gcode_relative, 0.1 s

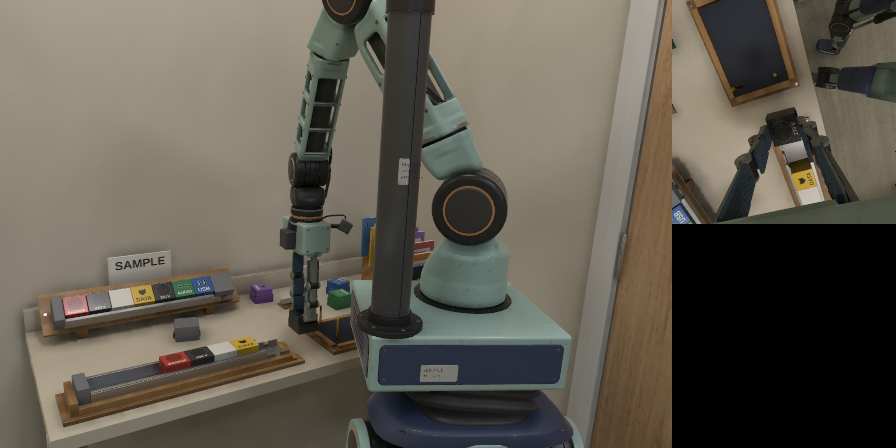R 292 237 921, -1 0 -100, -90 -43 0, 41. Base. Camera -761 278 1349, 97 -9 -23, -8 -100 4

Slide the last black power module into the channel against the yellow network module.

G91 G1 X-2.3 Y3.6 Z-6.9 A0.0 B0.0 C0.6 S31.4
